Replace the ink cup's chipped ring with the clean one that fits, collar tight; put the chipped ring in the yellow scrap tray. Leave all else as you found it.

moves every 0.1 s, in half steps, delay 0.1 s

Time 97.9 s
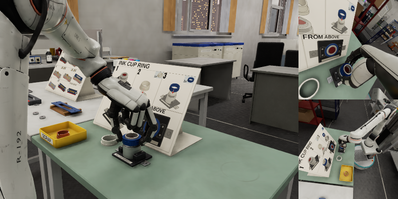C515 R489577421500600501594500465051t521529677i534602678m509602678r485561580l469560572e459492328

R501500503497604501500
R501500503497586501500
R501500503499544502500
R502500501499512502500t504508499
Rt504508499i499493499m500493499
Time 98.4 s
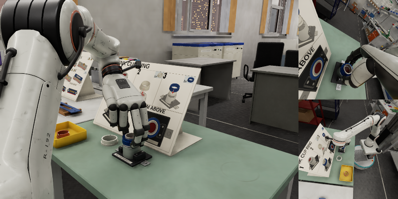C515 R489577421500600500550500414051t521530677i534603678m509603678r485561580l469560572e463501344

Rt504509498m500493498
R501498498
Ri499492498
Rt502510499
Rt501510499i499493499
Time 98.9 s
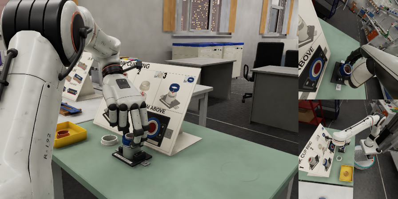C515 R489577421500600499550500414053t523529677i534604678m508603678r485561580l469560572e463501345

Rt501506499i499495499m500496499
Rt500501500i500499500m500499500
Rt500499500i500501500m500501500
Rt500499500i500501500m500501500
Rt500498500i500502500m500502500
Rt500497500i500502500m500502500r501500500l499500500
Rt500495500i500505500m500506500r501499502l499499502
Ri500504500r500500505l501496504
Rt499498500r500498505l501498505
Rt499499500r500495506l502498508
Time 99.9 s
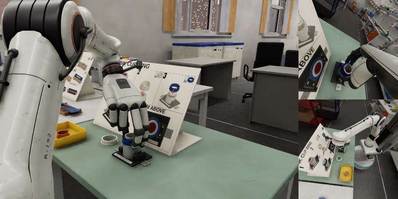C515 R489577421500600500550500414065t522524677i534610678m508610678r486560584l469556576e463501345

R501498498500488500500t499497500i500502500m501502500r500497506
R501498498500450500500t500494500i500506500m501505500r500498505l501499506
R501496498500414500500i500505500l500500503
R499496497502400501500r500500503
R499496497503398499500t500499500
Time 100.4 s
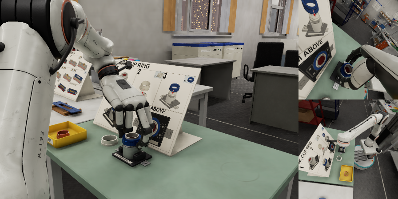C515 R489578421499600499583500444075t522518677i534615678m509615678r486556591l469555584e460493332

R499496497503398499500r500501502
R499496497503400499500l501500500
R500496496503400499500
R500496496503402499500
R500494496504412500500
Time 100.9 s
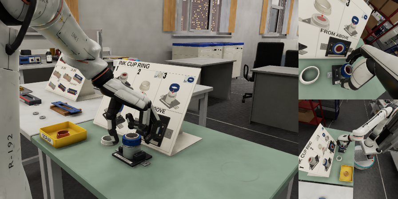C515 R489578421500600498590501544076t522518677i534615678m509615678r486557593l470556584e460485304

R500496496504424501500
R501496496504432501500
R501498498504442501500
R501496498504452500500
R503498497502458501500
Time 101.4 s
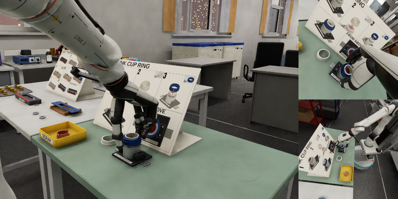C515 R488578421501600498549501587076t522518677i534615678m509615678r486557593l470556584e460484292

R503498497502460501500
R503498499502458501500
R503498499502458501500
R503498499501460503500
R503498499501460503500
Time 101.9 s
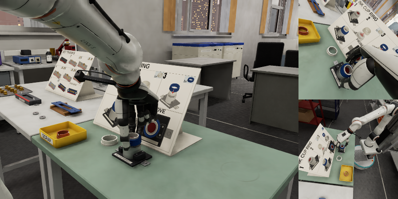C515 R489578421501600499515501599076t522518677i534615678m509615678r486557593l470556584e460484293

R503498499501458503500
R501500498501458503500
R501498498501452503500
R501498498499446502500
R502500501499444502500
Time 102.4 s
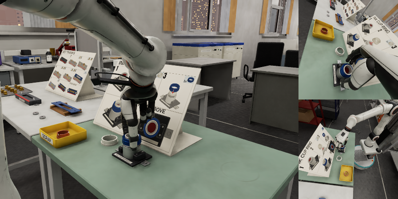C515 R489577421501600500473500596076t522518677i534615678m509615678r486557593l470556584e463485300

R502500501499440502500
R501500498499430502500
R501500498499420502500t500501500i500499500m500498500
R501500498497410501500t500502500
R502500501497404503500t500513499i499494499m499493498r500501498l500500498
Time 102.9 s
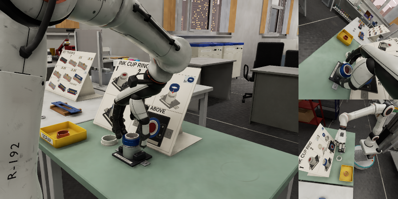C515 R489577421502600502420500559075t522518677i534615678m509614678r486557593l470556584e473489317

R502502501495404502500t500501500i500499500m500499500r499500500l500500501
R500502500496410500500t501515498i499491499m500491498r500500499l500500499
R498500499496424500500t500501500i500497500m500498500r500500502l500500501
R500500500495458502500t500503500i500495500m500496500r500500501
Rt499496501i501497501m500497502
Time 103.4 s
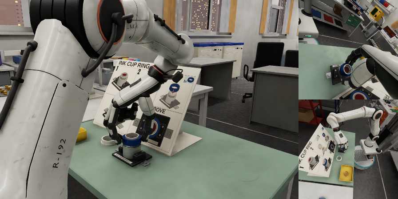C515 R489577421500600503401501483057t522528676i533607678m509607677r486557593l470556584e479498337

Ri500496501m500496501
R499498497t499500500i500499500m500499500
R499498497498500499500t501516498i499493499m500494498r500500498l501500498
Rt502531494i499486497m499487496r500500496l501500496
Rt503541488i498480495m499482494r500500496
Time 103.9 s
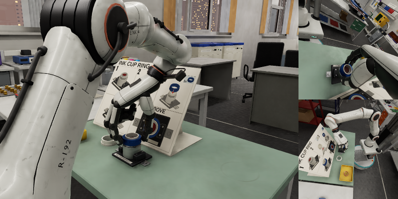C515 R489577421500600500402500482051t522530677i533603678m509602677r486557592l470556583e480499338

R499498497500510500500t503537489i498481495r500500496l501501496
R499498497500542500500t503534491i498482496m500484495r500500496l501501496
R499498497502574501500t502528493i498485497m500487496r500501496
R499498497502592501500t502524495i499488498m500490498r500501496l500501497
R499498497504598500500t502519496i499491498m500492498r500501496l500501497
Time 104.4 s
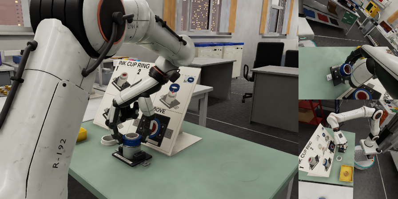C515 R489578421500600498404501528050t521530676i534602678m509601677r486557585l470557577e477493327

R499498497504596500500t502514498i499493499m500495499r500501496l500501497
R499498497504590500500t502511498i499495499m500496499r499501497l500501497
R499498497504582500500t502510498m500497499r499502498
R499498497505570498500t502511498r499502498l500501498
R499496497505562498500t502515498i499494499m500495499r500502499l500501499
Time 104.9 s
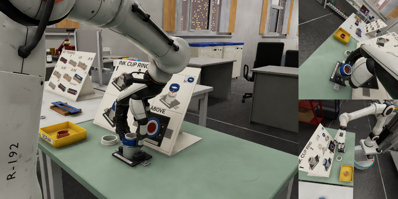C515 R489578421500600498449501586051t520529676i534602678m509601677r486559581l469559573e466485305

R499496497504558500500t503521496i499491498m500492498r500502499
R497498497503552499500t503524495i498489498m500491498
R498498499503548499500i498490498
R498496499503544497500t504521496
R498496499501542498500t504520496i499491498m500492498
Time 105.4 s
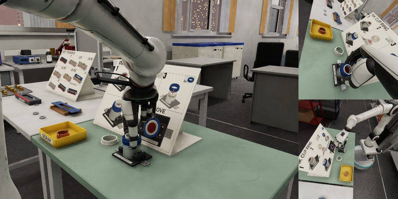C515 R489578421500600499500501600050t520530676i533602678m509601678r486561580l469560572e461484295

R498496499501542498500t504519497
R497498501501542498500t504518497i499492499m500493498
R496498500501540498500
R497496501501542498500t504517497
R497498501501542498500t504516497i499493498m500494498
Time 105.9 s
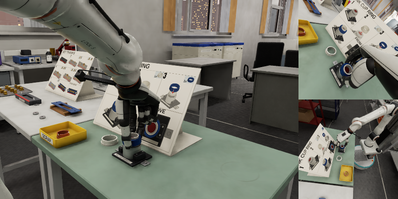C515 R489578421500600499539501592051t520529676i534602678m509601678r486561580l469560572e460484291

R497498501501540498500t504515498i499493499m500495499
R497498501500546500500t504514498i499494499
R497498501500558500500t505515498i499493499
R497498501501566498500
R497498503501576498500t504513498i499493499
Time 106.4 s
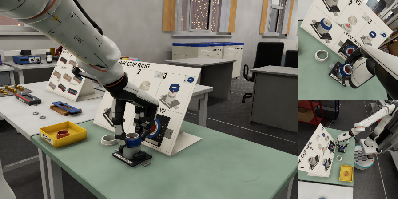C515 R489578420500600500578500562051t521530677i533602678m509602678r486561580l469560572e460485296

R499498504498586499500t504512498
R499498504498596499500t504511499i499494499m500495499
R499498504498600499500t504510499
R500498504498602499500m500496499
R500500504497604501500t504509499i500495499
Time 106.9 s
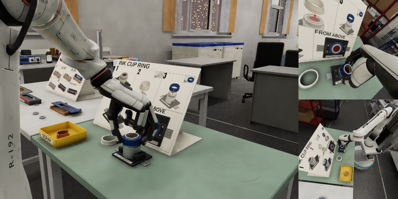C515 R489578420500600501599500488051t521530677i533603678m509602678r486561580l469560572e459489321

R501500503497604501500t504507499i500496499m500497499
R501500503497604501500r500500501l501499501
R502500501499590502500l501499502
R502500501499552502500t503508499i499494499m500495499
R502500501499516502500t502511498i499492499m500493498
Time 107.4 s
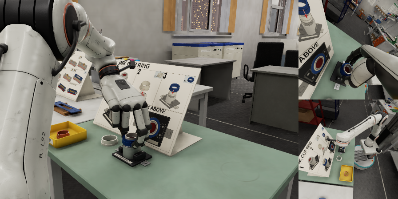C515 R489578421500600500553500415052t522530677i534603678m508603678r486561581l469559573e462500344

Rt502513497i499491498m500492497r499500499l500500499
hold
R501498498500500500500m500492498l500501499
Rr500501499
Rt502513498
hold
R501498498
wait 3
Rt501511498i499493499m500494498
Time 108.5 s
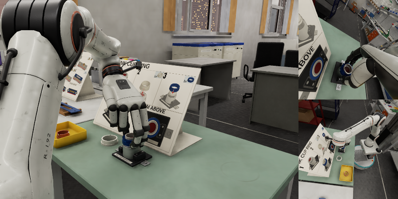C515 R489578421500600500551500414054t522529676i534605678m508604678r486561580l468560572e463501344

Rt500505500i500497500m500497500
Rt500499500i500501500m500501500
Rt500499500i500501500m500501500
Rt500498500i500502500m500502500
Rt500498500i500502500m500502500
Rt500496500i500504500m500505500r500500501l500500501
Rt500496500i500504500r500500504l500500504
Rr500497508l501497507
Rt500498500r500498505l502495506
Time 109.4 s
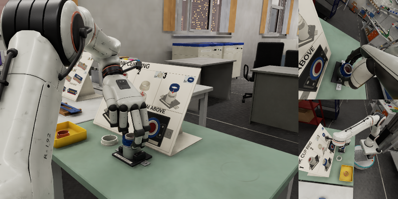C515 R489578421500600500551500414063t522525677i534609678m508609678r486560584l468559577e463501344

R501498496500498500500r500497507l502497505
R501498498500464500500t500493500i500506500m501506500r500497505l501499504
R501496498500422500500r500498504
R499494497500400500500r500500503l500500502
R499496497503396499500l500500502
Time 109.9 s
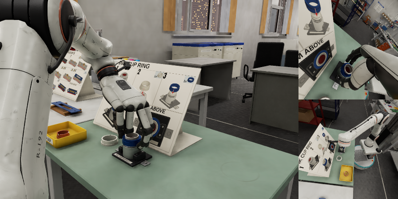C515 R489578421499600499585500447076t522518677i534615678m509615678r486556592l470555583e460494333

R499496497503396499500
R499496497503398499500
R499496497503400499500
R500496496503400499500
R500494496504410500500
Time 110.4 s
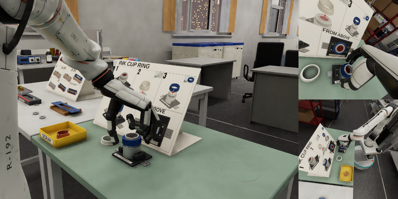C515 R489578421500600498588501548077t522517677i534615678m509615678r486557594l469555585e460485305

R500496496504424500500
R500498496504432501500
R501498498502438501500
R503496499504450501500
R503496497504456501500
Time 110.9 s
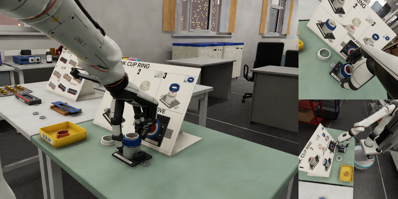C515 R488578421500600499547501588077t522517677i534615678m509615678r486557594l469555585e460484293

R503496497502460501500
R503498499502460501500
R503498499502460501500
R503498499502460501500
R501498498502458501500
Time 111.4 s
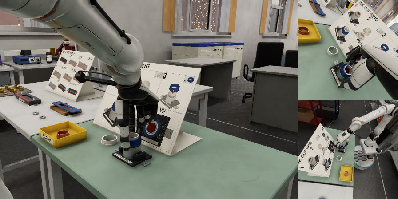C515 R489578421501600499510500600077t522517677i534615678m509615678r486557594l469555585e460484293

R501500498501458503500
R503500499499458502500
R503500499499456502500
R501498498501448503500
R501498498501444503500
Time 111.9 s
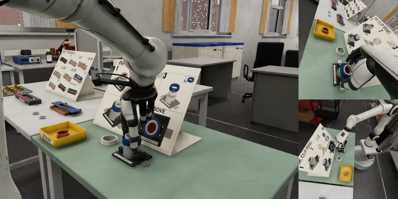C515 R489578421501600501465500594077t522517677i534615678m509615678r486557594l469555585e463485299

R500500500499440502500
R500500500497432501500
R503500499497424501500
R503500499497416503500t500505500i500495500m500495500
R501502498497408503500t500509499i499496499m500496499r500500499l501500499
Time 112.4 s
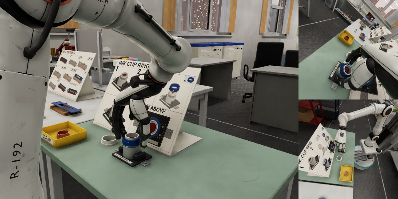C515 R489577421502600502417500556075t522518677i534614678m509614678r486557594l469555585e472488316

R501502498495404502500t500504500i500497500m500497500r500500501l501500500
R501500498496406500500t500509499i499495499m499495499r500500499l501500499
R500500500496414500500t499500500i500498500m500498500r500500501l500500501
R500500500495448502500t499503500i500496500m500495500
R498502499493482501500t500502501i500496501m500496501
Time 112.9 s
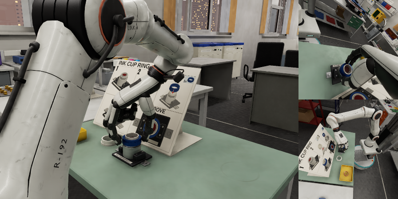C515 R489578421500600503402500482061t521526676i533608678m509608678r486557594l470555585e479498337

Rm500496500
Rt500499500i500495500m500495500
Rt500506499i500497499m500497499r500500499l501500499
Rt502521496i499491498m500491497r500500496l501501497
R501498498t503536491i499485497m499486495l501501496
